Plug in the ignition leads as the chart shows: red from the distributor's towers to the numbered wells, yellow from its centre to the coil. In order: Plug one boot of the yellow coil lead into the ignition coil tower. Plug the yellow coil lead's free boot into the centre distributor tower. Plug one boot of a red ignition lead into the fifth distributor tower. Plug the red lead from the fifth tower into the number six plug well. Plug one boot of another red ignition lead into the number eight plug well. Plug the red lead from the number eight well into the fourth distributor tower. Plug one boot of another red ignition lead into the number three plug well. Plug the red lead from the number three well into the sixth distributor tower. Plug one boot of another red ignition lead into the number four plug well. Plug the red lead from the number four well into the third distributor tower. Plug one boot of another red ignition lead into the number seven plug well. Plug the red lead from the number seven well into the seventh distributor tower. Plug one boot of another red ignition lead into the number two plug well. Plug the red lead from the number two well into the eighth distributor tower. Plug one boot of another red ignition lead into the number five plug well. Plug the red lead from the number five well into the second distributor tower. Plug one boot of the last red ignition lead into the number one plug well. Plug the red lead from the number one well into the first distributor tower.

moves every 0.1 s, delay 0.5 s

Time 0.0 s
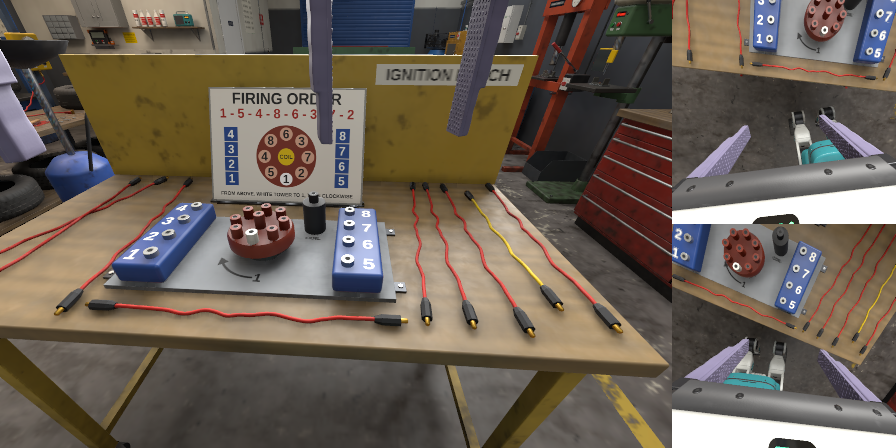C534 R515519319500600500598500519128e569474271 L431516291500600500598500519128e403476227 E489533

hold
R500498500 L500498500
R500493500e500493500 L500493500e500493500
R500486500e500485500 L500486500e500485500
R500479500e500480500 L500479500e500480500
R500475500e498479500 L500475500e501479501
R500475500e498479500 L500475500e501479501
R500479500e500480500 L500479500e501479500
R500481500e501480500 L500481500e500480500
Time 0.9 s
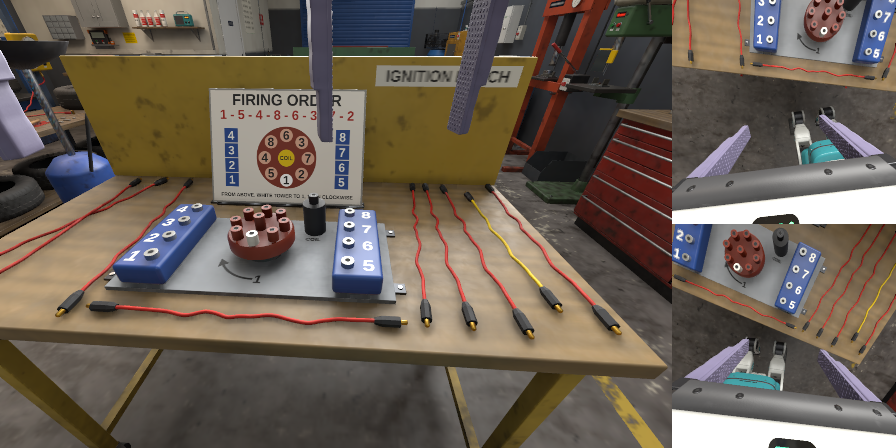C534 R515519319500600500598500519128e569475270 L431515291500600500598500519128e403477227 E489533

R500481500e501480500 L500481500e500480500
R500479500e500480500 L500479500e500480500
R500480500e500480500 L500480500e500480500
R500481500e500480500 L500481500e500480500
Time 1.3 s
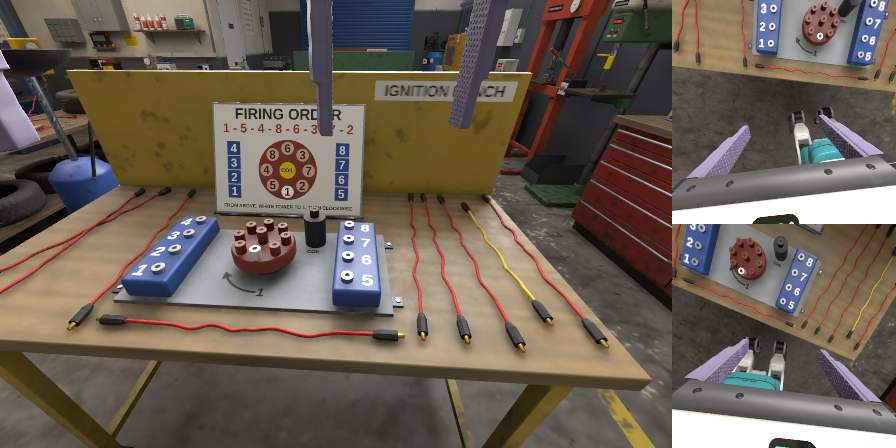C534 R516517319500600500598500519128e568475271 L431514291500600500598500519128e404477228 E489533

R500481500e500480500 L500481500e500480500
R500480500e500480500 L500480500e500480500
R500483500e501480500 L500483500e499480499
R500489500e503483500 L500489500e497484498
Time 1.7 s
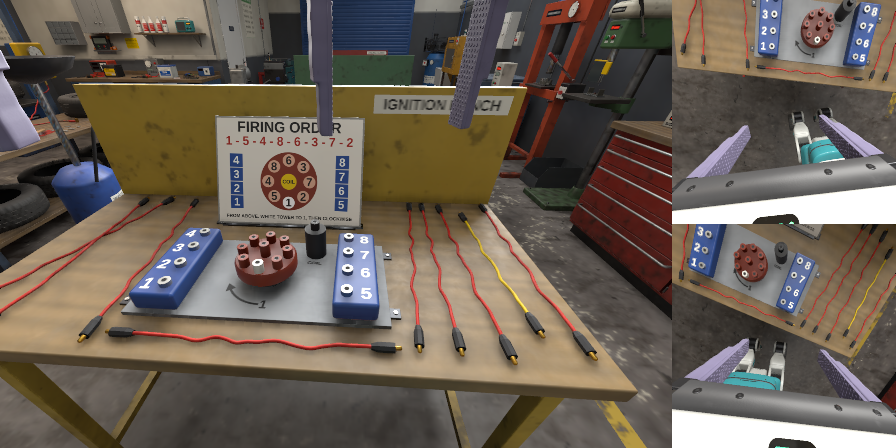C534 R515517319500600500598500519128e568474271 L431514292500600500598500519128e404476228 E489533

hold
hold
hold
hold
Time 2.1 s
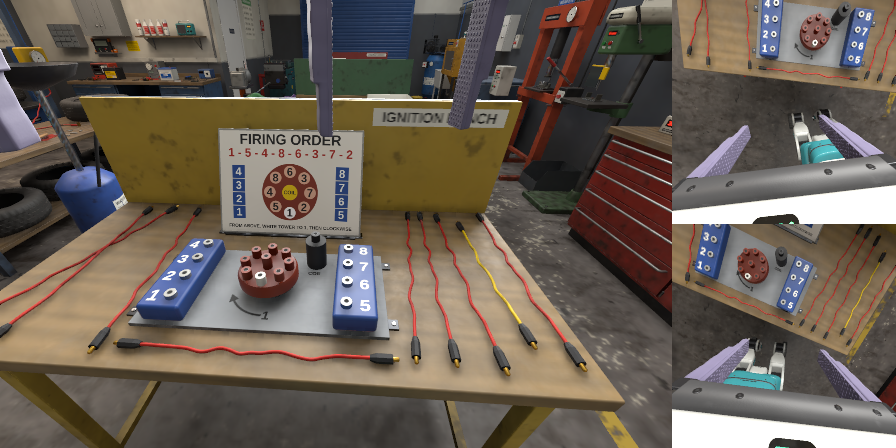C534 R515518319500600500598500519128e568475271 L431514292500600500598500519128e404477228 E489533

hold
B500500502
B500500509
B500500522
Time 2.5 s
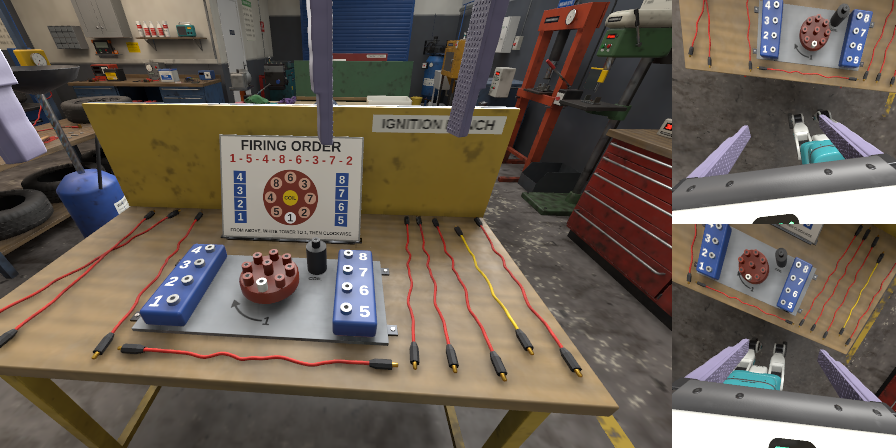C534 R516519319500600500598500519128e569474271 L431516292500600500598500519128e403476227 E489533

R499500500 L499500499 B500500537
B500500549
R498500500 B500500559
B500500567
B500500572
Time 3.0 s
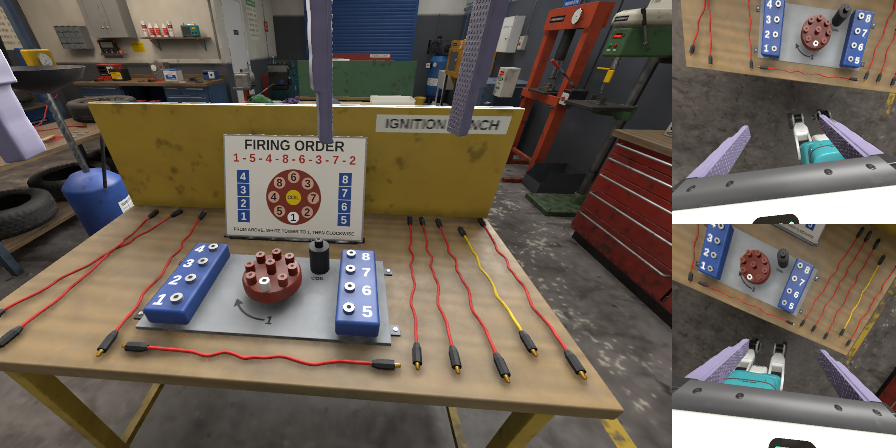C534 R515519319500600500598500519128e569474270 L431516291500600500598500519128e403476228 E489533

L499500499 B500500573
B500500572
B500500569
B500500562
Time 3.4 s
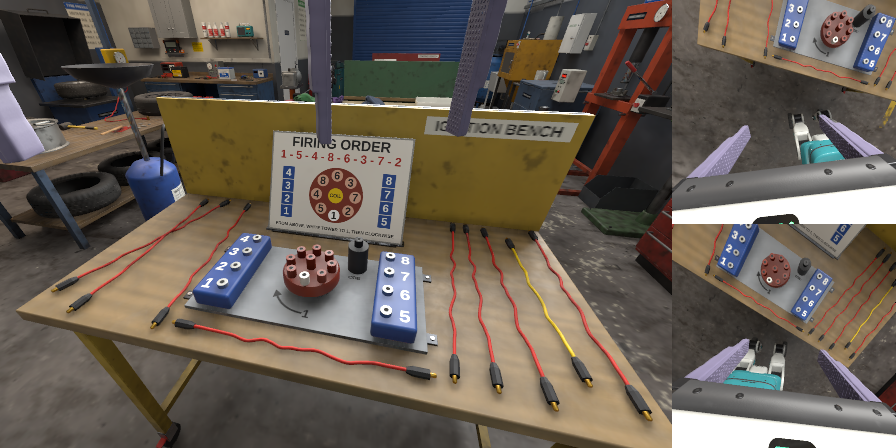C534 R515519319500600500598500519128e569474271 L431516291500600500598500519128e403476227 E489533

B500500553
B500500542
L501499501 B500500529
R501500500 B500500514
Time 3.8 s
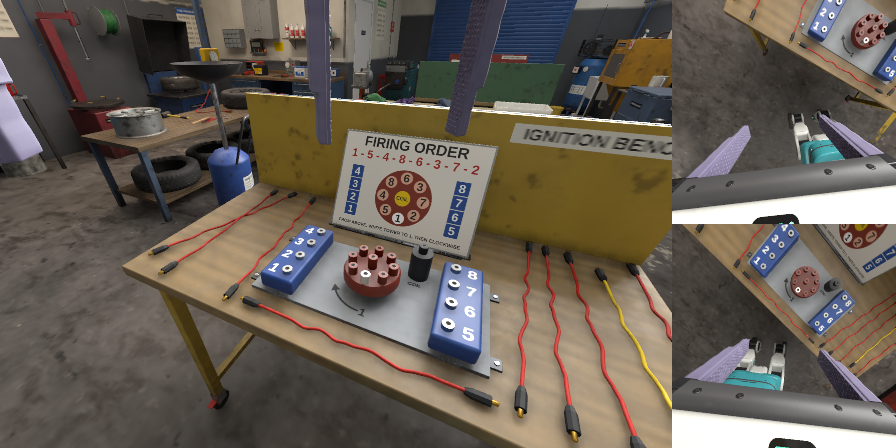C534 R515519319500600500598500519128e570474269 L430516291500600500598500519128e403476230 E489533

R502500500 L502500501 B504500503
B513500499
B526500500
R499501503 B539500501
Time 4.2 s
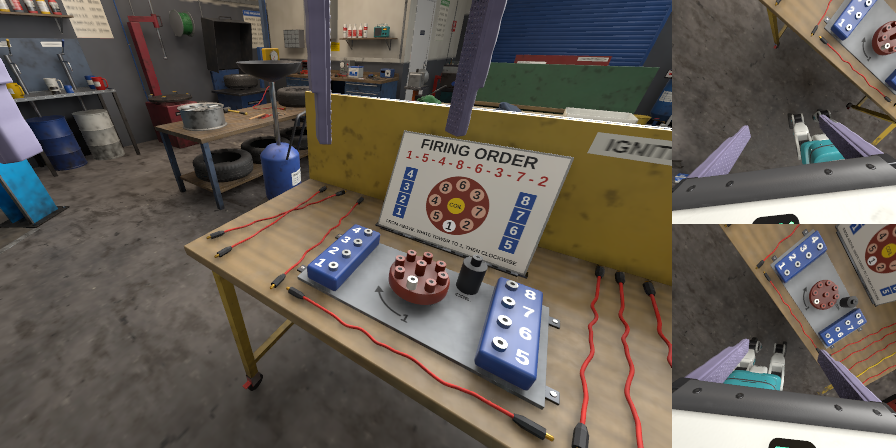C534 R515519319500600500598500519128e569474270 L430516291500600500598500519128e403476228 E489533

B549500501
B556500500
B561500500
B563500501
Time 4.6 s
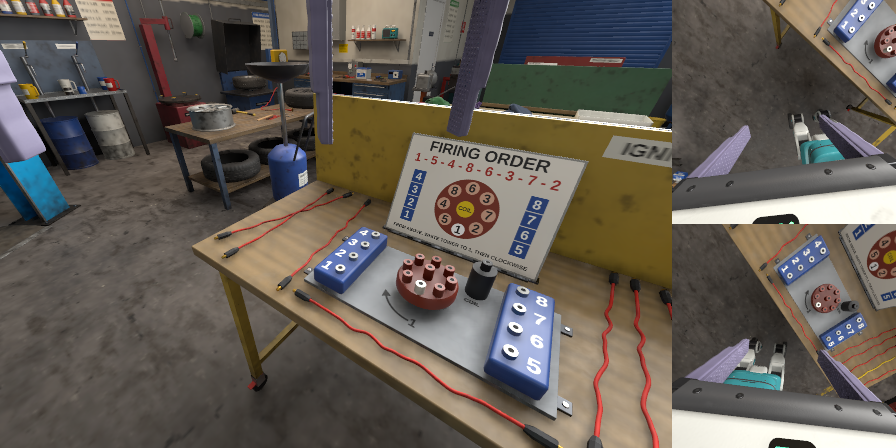C533 R515519319500600501598500519128e569474271 L431516291500600500598500519128e403476228 E489533

B562500501
B557500501
B550500501
B542500500
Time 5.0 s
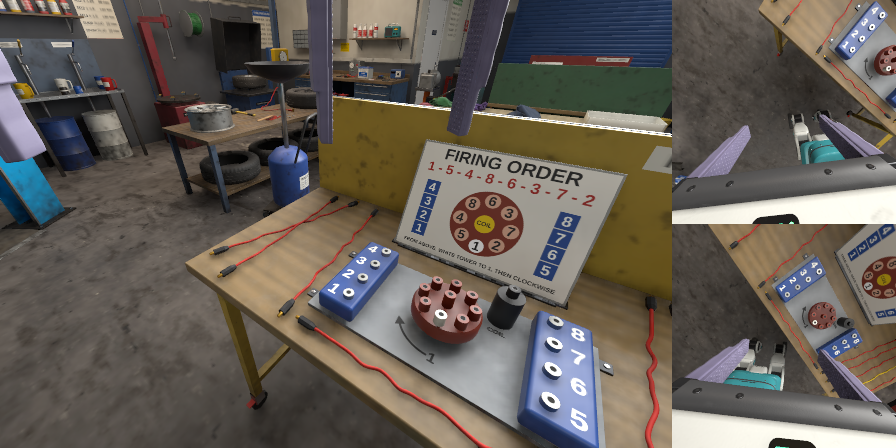C533 R516519319500600500598500519128e570474267 L431516291500600500598500519128e404476224 E489533

B531500500
B518500500
B506500499
B500500493
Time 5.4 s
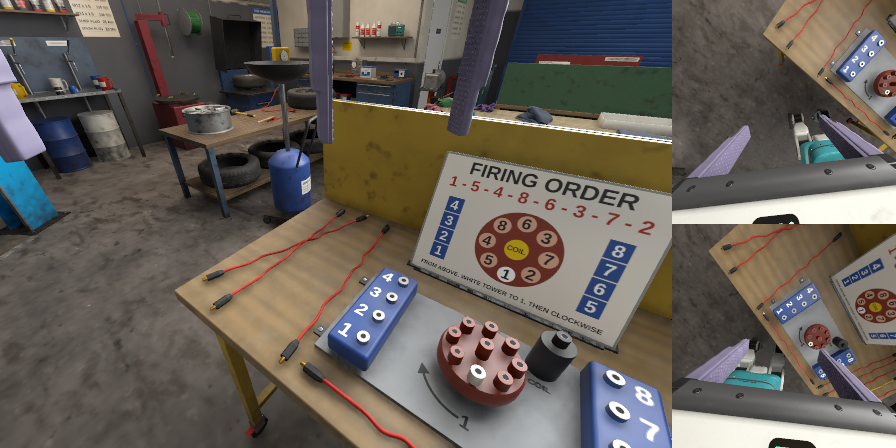C534 R516519319500600500598500519128e569474270 L431516291500600500598500519128e403476227 E489533

B499500483
B500500471
R501501502 B500500461
L501500501 B500500452
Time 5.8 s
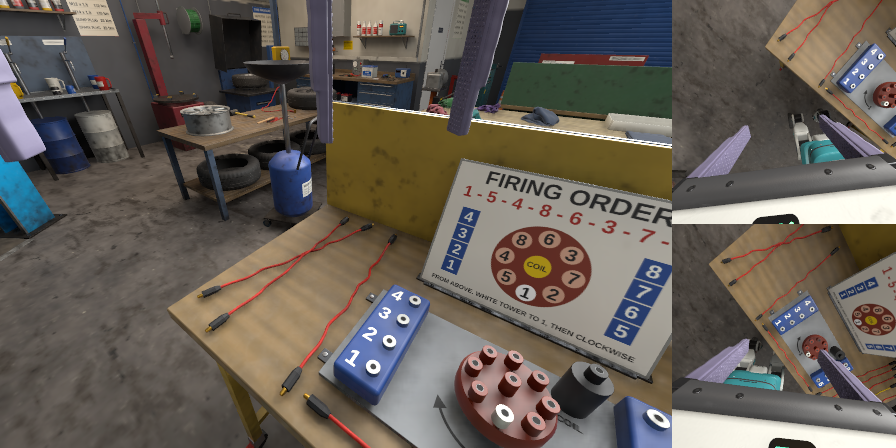C534 R516519319500600500598500519128e569474270 L431516291500600499598500519128e403476226 E489533

B501500443
R501500499 B501500436
B500500430
R501500500 L501500501 B500500426
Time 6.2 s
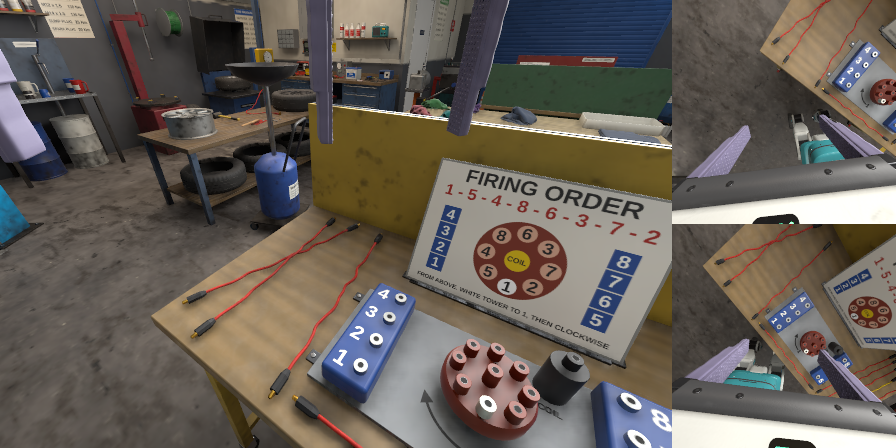C534 R516519319500600500598500519128e568474272 L431516291500600500598500519128e403476226 E489533

B500500423
B500500422
B500500422
B500500424
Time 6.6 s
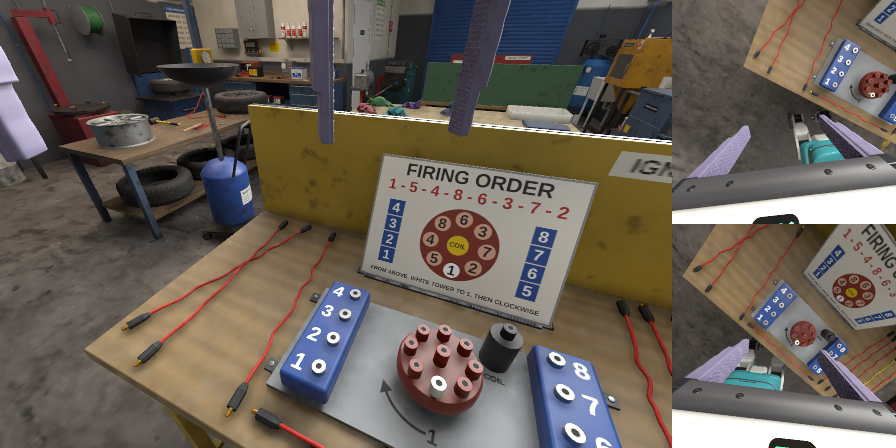C534 R516519319500600500598500519128e570474270 L431516292500600500598500519128e403476227 E489533

B500500428
B500500433
B500500439
B500500447
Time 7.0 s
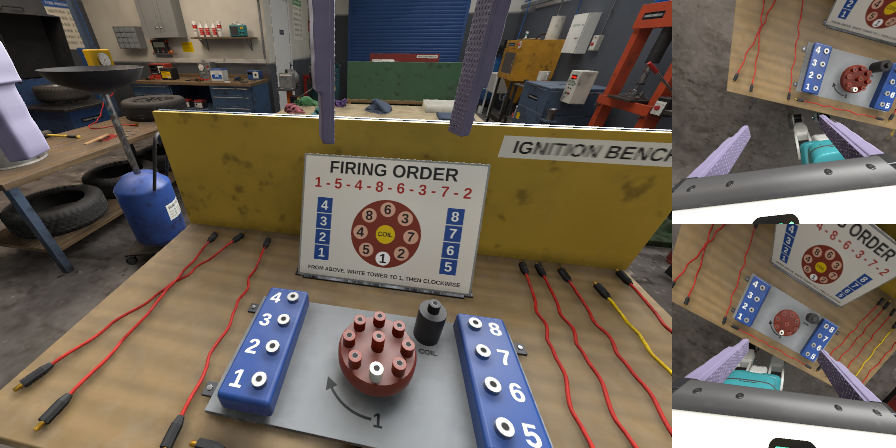C534 R516519319500600500598500519128e568474272 L431516292500600500598500519128e403476225 E489533

R499500500 L499500499 B500500456
B500500465
B500500475
B500500487
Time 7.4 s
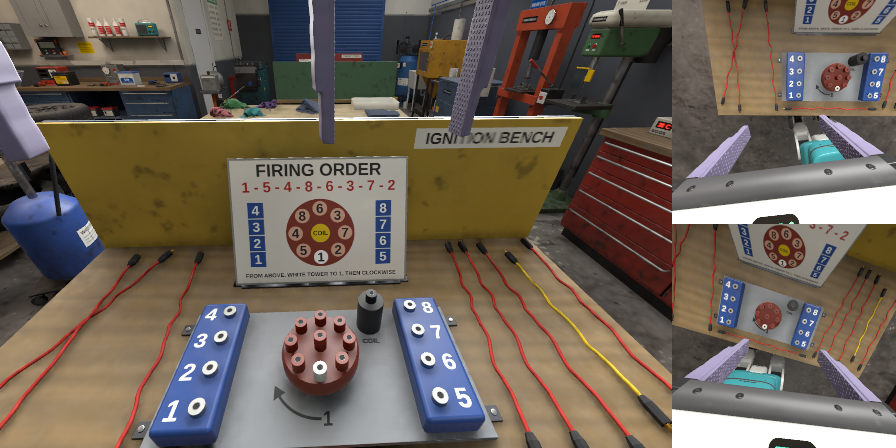C534 R516519319500600500598500519128e570474271 L431516292500600500598500519128e403476228 E489533

R499500500 L499500499
hold
hold
hold
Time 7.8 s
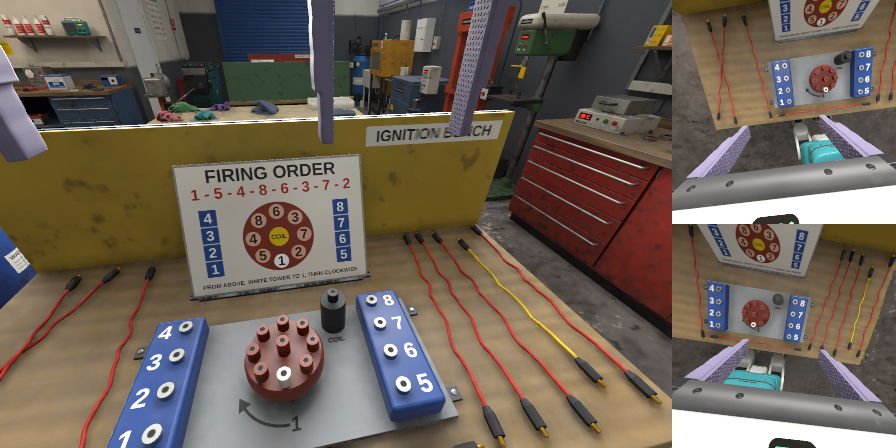C534 R516519319500600500598500519128e569474271 L431516292500600500598500519128e403476227 E489533

hold
E504507
E518527
E534551
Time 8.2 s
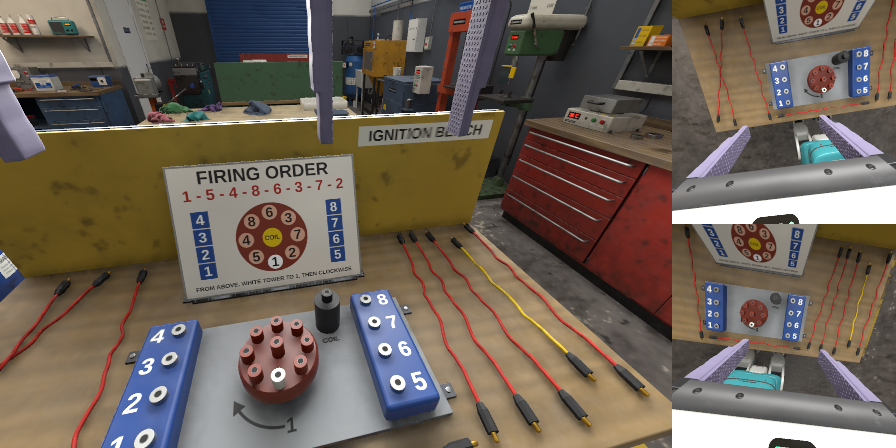C534 R516519319500600500598500519128e569474271 L431516291500600500598500519128e403476227 E489533

E543565
E538558
hold
hold
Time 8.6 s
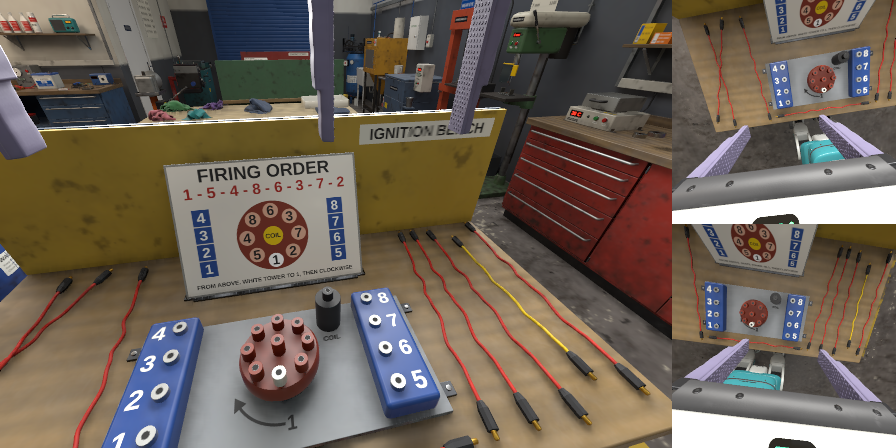C535 R518518319500600500599500517128e570473270 L432515293500600500599500517128e403475230 E490535

hold
hold
hold
hold
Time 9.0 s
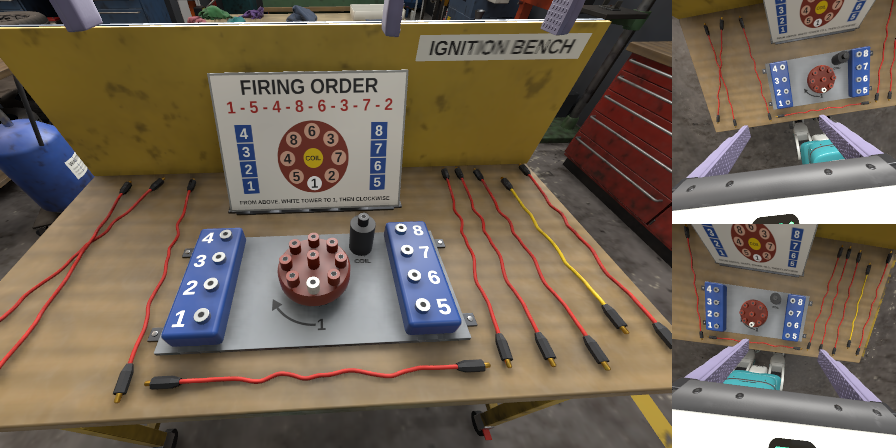C549 R532513317500600500600500501128e576467260 L444510306500600500600500501128e405470248 E499549

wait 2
L501501501
L503502502501499498500
L505503504501498497500
L506505506502497496500
L509507508502496494500
L512507509502495493500
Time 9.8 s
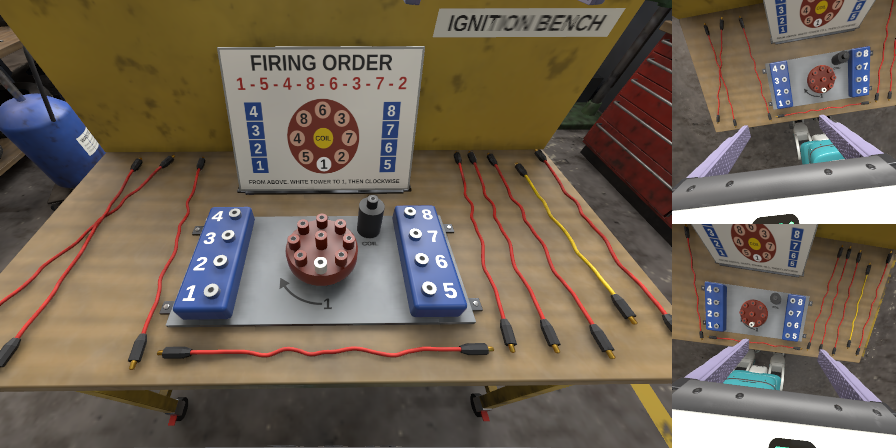C550 R533513317500600500600500499128e576467260 L445509307500600500600500499128e405470249 E500550

L514507511503494492500
L517508513503493490500
L519509514503492488500e493505501
L520509515502490487500e492505500
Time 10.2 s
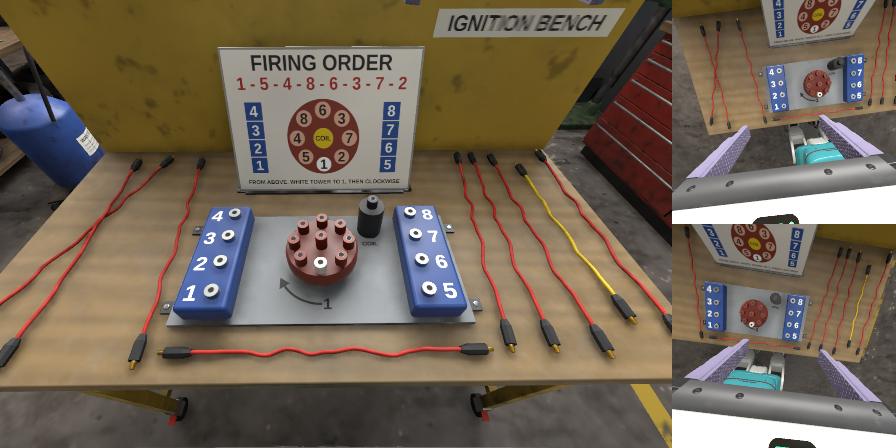C550 R533513317500600500600500499128e576467260 L447511309505600502600495503128e404470250 E500550

L522507515502489485500e490507501
L524506516502488483500e489508501
L525505517501487482500
L526503518500486481500
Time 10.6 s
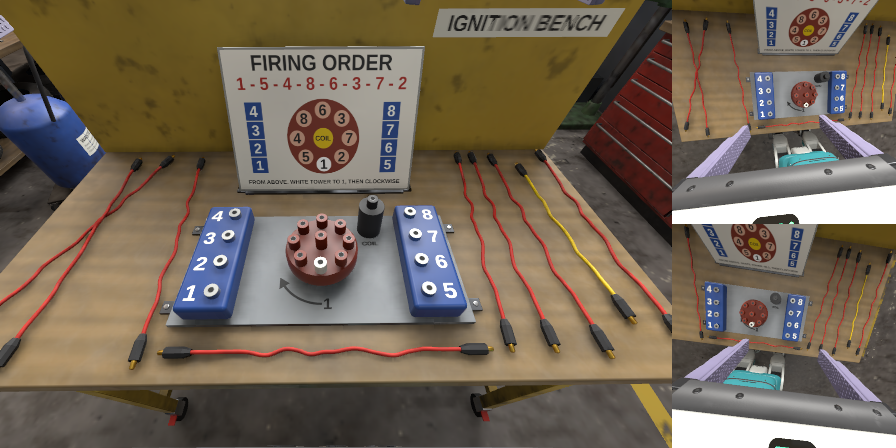C550 R533513317500600500600500499128e576467260 L455515315520598508597479514128e401473251 E500550

L526500519499485479500
L525497519498483477500
L524494519497482476500
L522491520496481475500
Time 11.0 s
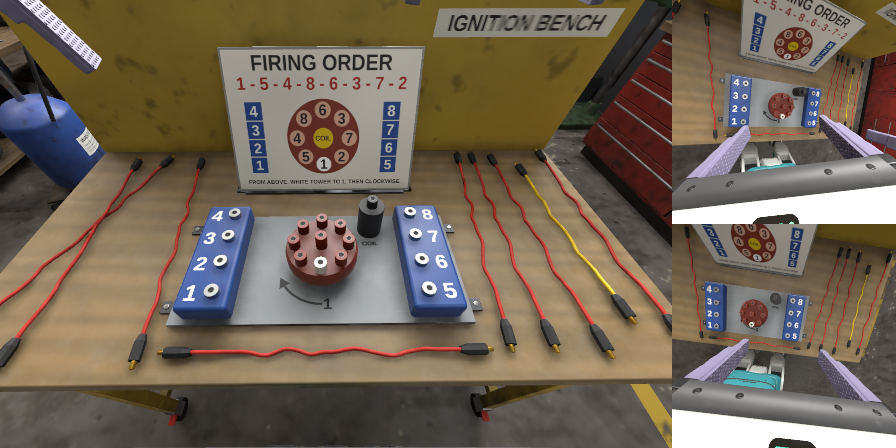C550 R533513317500600500600500499128e576467260 L464518321538591514587459528128e398475251 E500550

L519489521494481473500
L514487522492480471500
L509485524491479470500
L503484524490479469500
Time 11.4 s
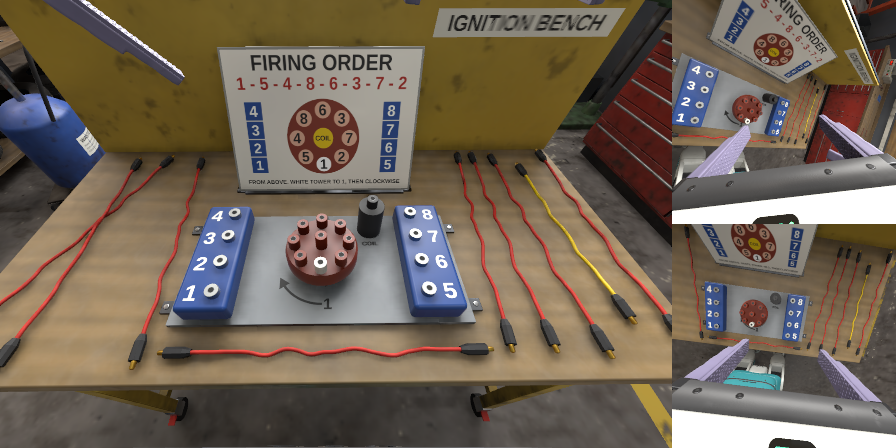C550 R533513317500600500600500499128e576467260 L477517330563573526556434550128e391481253 E500550

L497484524488479468500
L490484525487478466500
L482486526487478465500
L474489526487478465500
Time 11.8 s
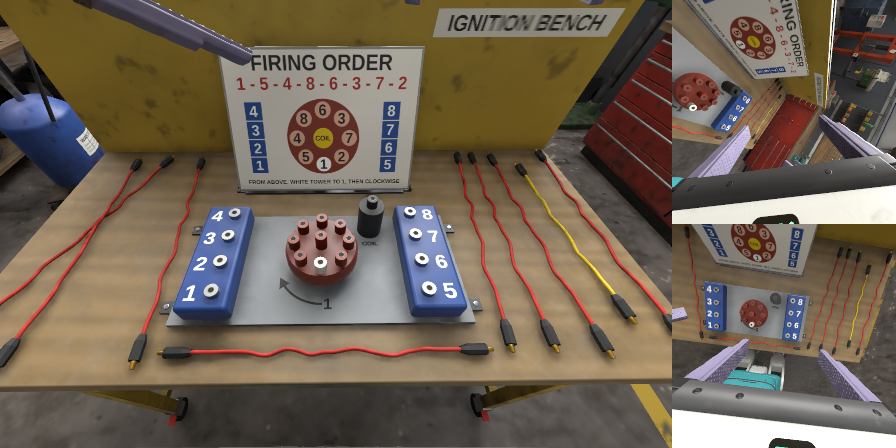C550 R533513317500600500600500499128e576467260 L483511340579546541507428569128e385487253 E500550

L467491525487478465500
L461495523488478466500
L456499520489477467500e491515496
L450503518490477468500e493512496
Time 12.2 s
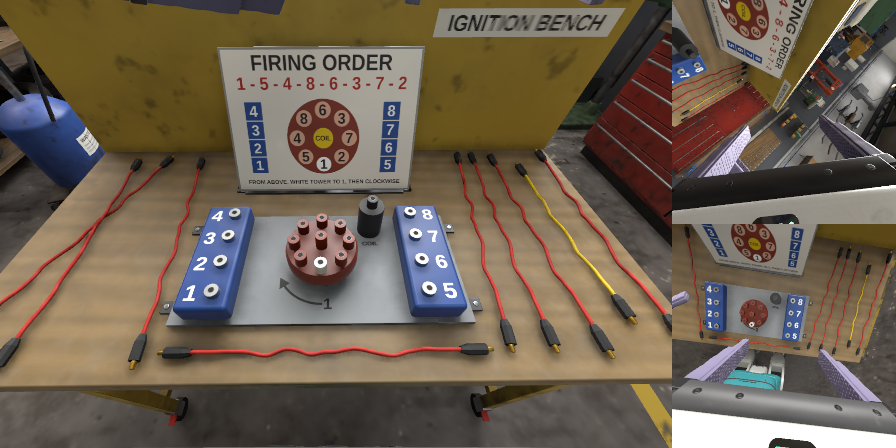C550 R533513317500600500600500499128e576467260 L480506350579520558458448574128e381493252 E500550

L446505514493476470500e493512497
L442510511494475473500e494512498
L441513506495475475500e496510499
L440516501496474478500
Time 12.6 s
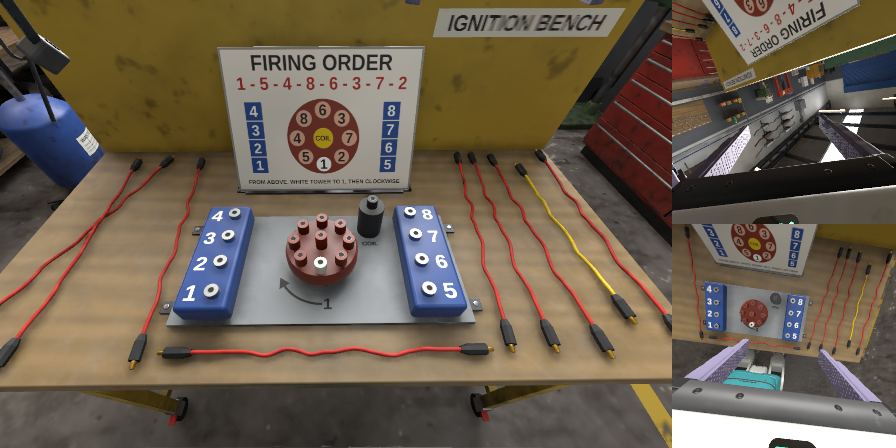C550 R533513317500600500600500499128e576467260 L465503360559497581419496559128e375502251 E500550

L439518495496473481500
L437521489496472483500
L434525484496471484500
L430531478495469483500
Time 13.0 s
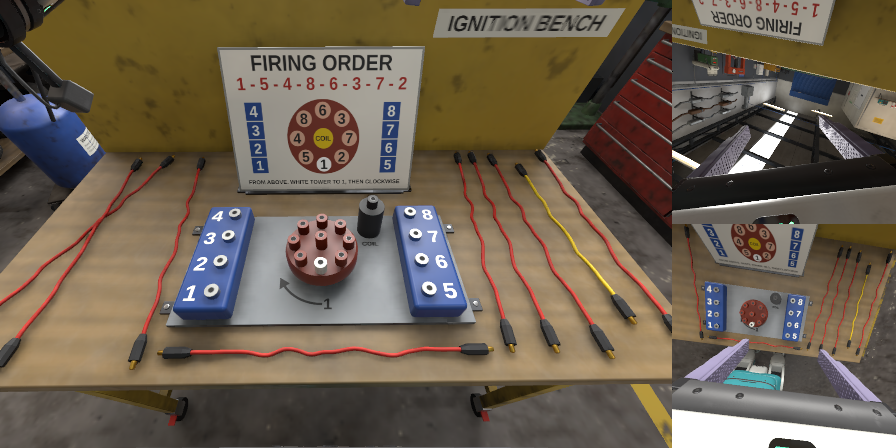C550 R533513317500600500600500499128e576467260 L438507366518488598413544521128e371508249 E500550

L423539471493465480500
L418549464490462475500e498506500
L423554462489463472500e498504498
L437554464490466471500e498503498
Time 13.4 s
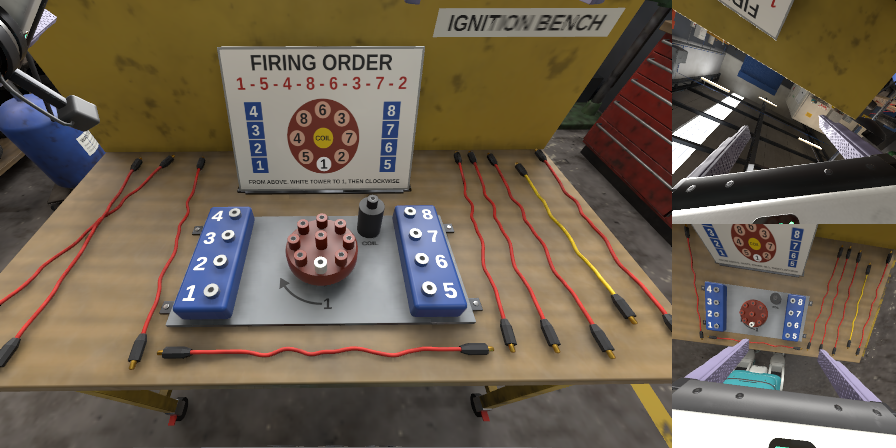C550 R533513317500600500600500499128e576467260 L414515363480494598424564488128e370511249 E500550

L452550467492470471500e499503498
L465546470494473471500e499503497
L476541472496475472500e498503496
L484536474497476473500
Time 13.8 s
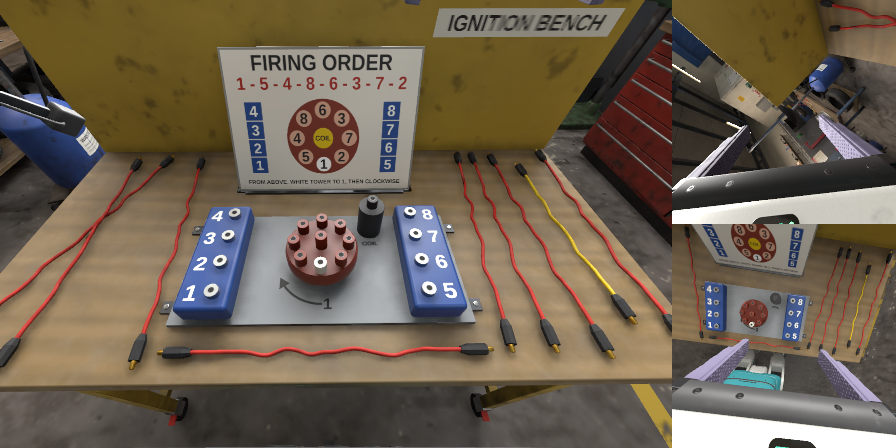C550 R533513317500600500600500500128e576467260 L381534349436520574466580450128e369515249 E500550

L491532476498477474500
L497529478498479476500
L502524481499480477500e499501497
L506519484500481478500
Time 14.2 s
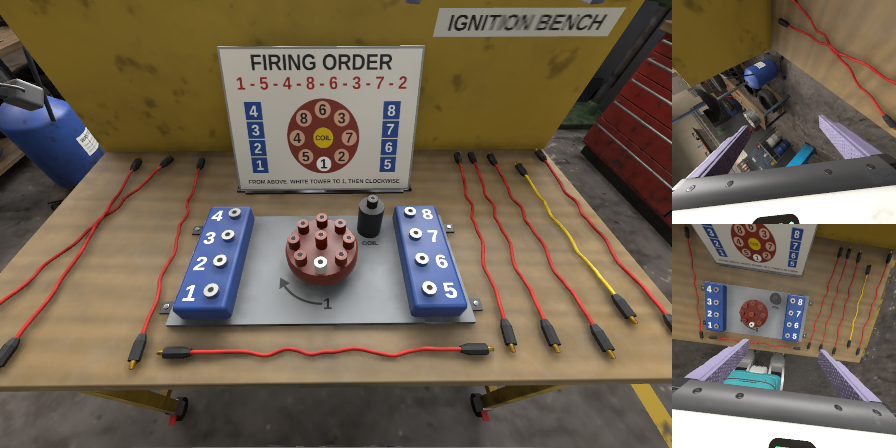C550 R533513317500600500600500500128e576467260 L360557334429561536533573440128e367517246 E500550

L508514486500482480500
L509512488500484482500
L509509491500486483500
L510506493500487484500
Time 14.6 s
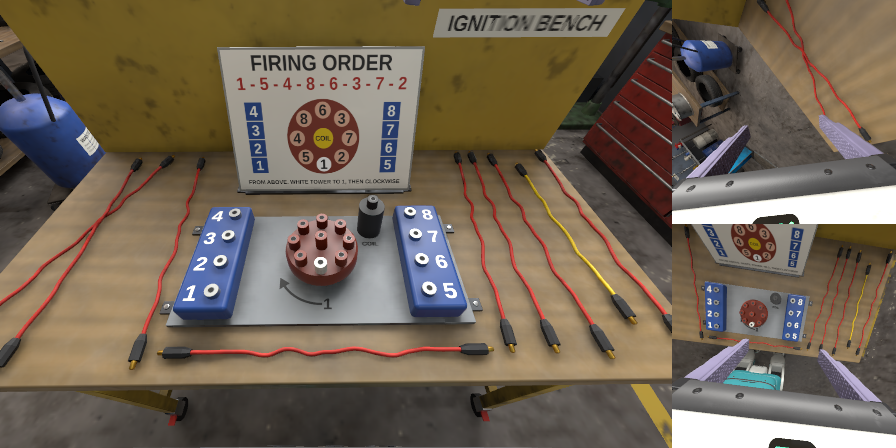C550 R533513317500600500600500499128e576467260 L358570324450585513574551457128e367519245 E500550

L509504494500488486500
L508502496500490488500
L507501497500491490500
L507501498500493492500
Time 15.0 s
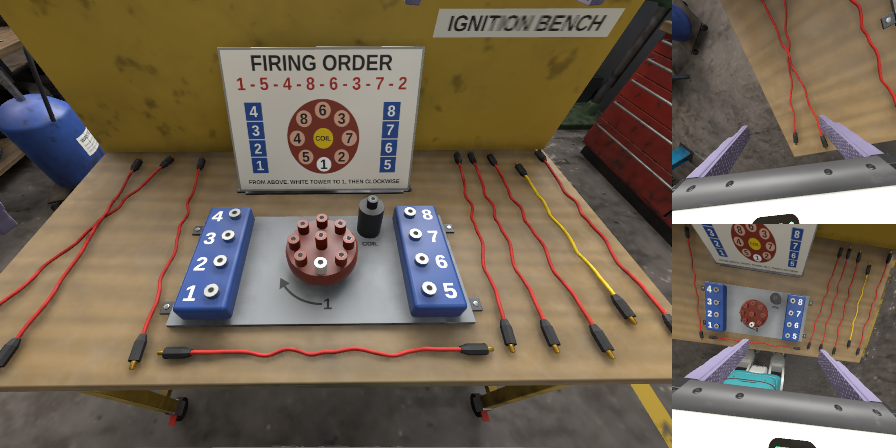C550 R533513317500600500600500499128e576467260 L362575319471596504592529476128e366521244 E500550

L505500498500495494500
L503500499500496496500
L502500500500497497500e501495501
L501500500
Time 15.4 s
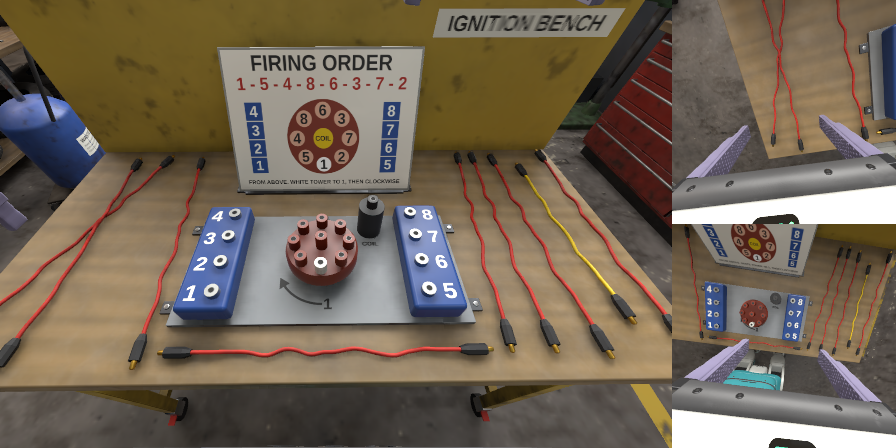C550 R533513317500600500600500499128e576467260 L365577317491600501599509492128e366522243 E500550

hold
hold
hold
R499500500
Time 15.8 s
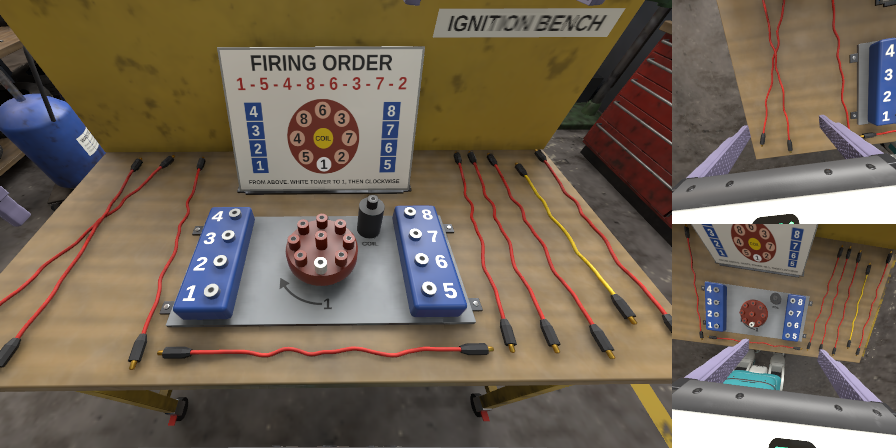C550 R533513317500600500600500499128e576467260 L367577316500600500600500501128e365522242 E500550

R497501500500501502500
R493503500499502505500
R489504499498503508500
R484504499497505511500e508501501
R479503499497507514500e510502501
R475501498496509517500e513504502
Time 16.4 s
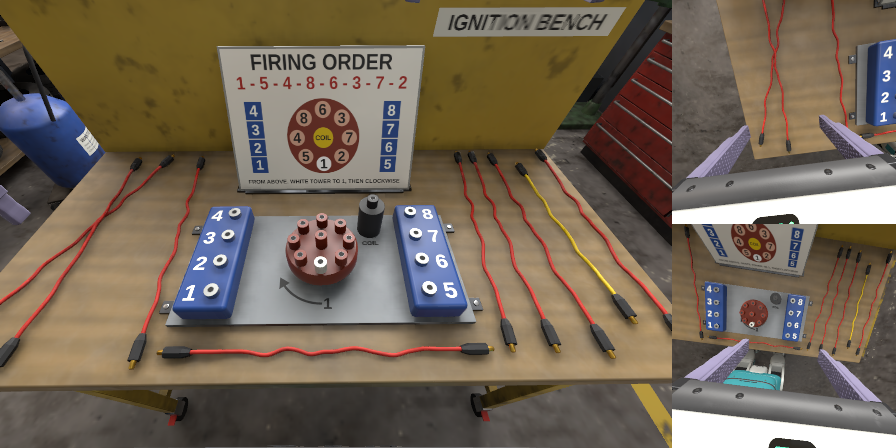C550 R533512317500600500600500499128e576467260 L368576316500600500600500501128e365522242 E500550

R471499498493510520500e515507503
R468495498491512522500e516508503
R466490498489515524500e519509503
R465483499486518527500e521510502
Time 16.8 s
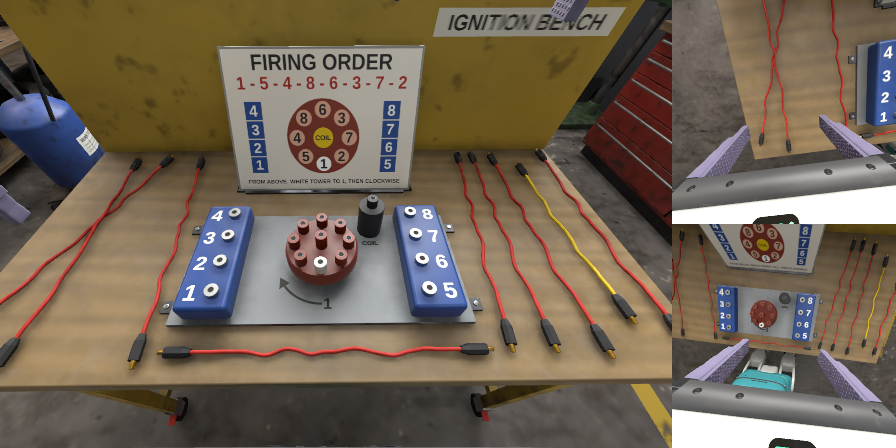C550 R527514317486599497599514493128e580468261 L368577316500600500600500501128e365522242 E500550

R467475501482520529500e523512502
R471467505479522531500e524514502
R476460511475523532500e525515501
R483454517470524533500e526517501
